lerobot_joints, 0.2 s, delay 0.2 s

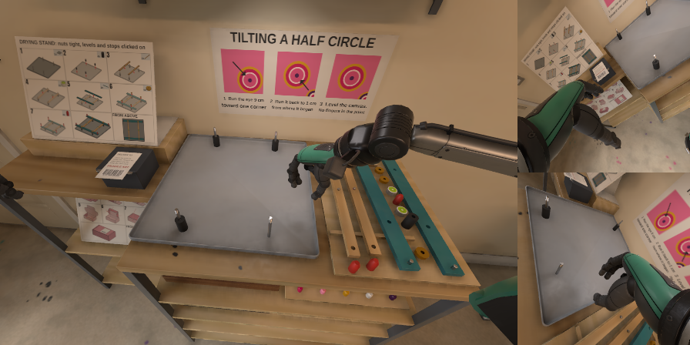R joints 57 83 -56 133 68 -56 28, 419 -223 130, 0 0 -100, 90 43 0, 38, tips 15 21 124, 24 74 126, 6 73 125, -10 40 66, -21 39 60. L joints 57 105 -44 129 98 -54 9, 398 323 218, 0 -1 -100, -93 37 0, 96, tips 15 12 123, 21 -106 124, 4 -106 125, -13 -107 122, -28 -104 102. Torso joints 281. Base. Head -15 38. Camera 121 -23 491, 70 -20 -68, -26 -97 2
{"right_j1.pos": 57.1, "right_j2.pos": 83.3, "right_j3.pos": -56.2, "right_j4.pos": 133.3, "right_j5.pos": 67.7, "right_j6.pos": -56.2, "right_j7.pos": 28.1, "right_grip.pos": 40, "right_thumb_x.pos": 14.6, "right_thumb_y.pos": 20.5, "right_thumb_z.pos": 124.2, "right_index_x.pos": 23.5, "right_index_y.pos": 73.7, "right_index_z.pos": 125.5, "right_middle_x.pos": 6.5, "right_middle_y.pos": 73.4, "right_middle_z.pos": 125.2, "right_ring_x.pos": -9.8, "right_ring_y.pos": 40.3, "right_ring_z.pos": 66.2, "right_little_x.pos": -21.0, "right_little_y.pos": 39.2, "right_little_z.pos": 60.0, "left_j1.pos": 56.9, "left_j2.pos": 104.7, "left_j3.pos": -44.2, "left_j4.pos": 129.5, "left_j5.pos": 97.9, "left_j6.pos": -54.1, "left_j7.pos": 8.7, "left_grip.pos": 100, "left_thumb_x.pos": 15.0, "left_thumb_y.pos": 12.0, "left_thumb_z.pos": 123.1, "left_index_x.pos": 21.1, "left_index_y.pos": -105.7, "left_index_z.pos": 124.2, "left_middle_x.pos": 4.0, "left_middle_y.pos": -106.2, "left_middle_z.pos": 125.3, "left_ring_x.pos": -12.5, "left_ring_y.pos": -106.9, "left_ring_z.pos": 121.5, "left_little_x.pos": -28.1, "left_little_y.pos": -104.4, "left_little_z.pos": 102.2, "t1.pos": 280.5, "forward.pos": 0.0, "left.pos": 0.0, "turn_left.pos": 0.0, "pan.pos": -15.1, "tilt.pos": 38.0}

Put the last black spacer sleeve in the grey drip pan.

{"right_j1.pos": 55.5, "right_j2.pos": 103.9, "right_j3.pos": -59.4, "right_j4.pos": 130.4, "right_j5.pos": 91.4, "right_j6.pos": -41.3, "right_j7.pos": -0.1, "right_grip.pos": 40, "right_thumb_x.pos": 14.7, "right_thumb_y.pos": 20.4, "right_thumb_z.pos": 124.2, "right_index_x.pos": 23.5, "right_index_y.pos": 73.8, "right_index_z.pos": 125.5, "right_middle_x.pos": 6.5, "right_middle_y.pos": 72.8, "right_middle_z.pos": 125.1, "right_ring_x.pos": -9.8, "right_ring_y.pos": 39.9, "right_ring_z.pos": 65.7, "right_little_x.pos": -21.2, "right_little_y.pos": 39.2, "right_little_z.pos": 59.7, "left_j1.pos": 56.9, "left_j2.pos": 104.7, "left_j3.pos": -44.1, "left_j4.pos": 129.5, "left_j5.pos": 97.8, "left_j6.pos": -54.2, "left_j7.pos": 8.8, "left_grip.pos": 100, "left_thumb_x.pos": 15.0, "left_thumb_y.pos": 12.0, "left_thumb_z.pos": 123.1, "left_index_x.pos": 21.1, "left_index_y.pos": -105.7, "left_index_z.pos": 124.2, "left_middle_x.pos": 4.0, "left_middle_y.pos": -106.2, "left_middle_z.pos": 125.3, "left_ring_x.pos": -12.5, "left_ring_y.pos": -106.9, "left_ring_z.pos": 121.5, "left_little_x.pos": -28.1, "left_little_y.pos": -104.4, "left_little_z.pos": 102.2, "t1.pos": 280.6, "forward.pos": 0.0, "left.pos": 0.0, "turn_left.pos": 0.0, "pan.pos": -15.2, "tilt.pos": 37.9}
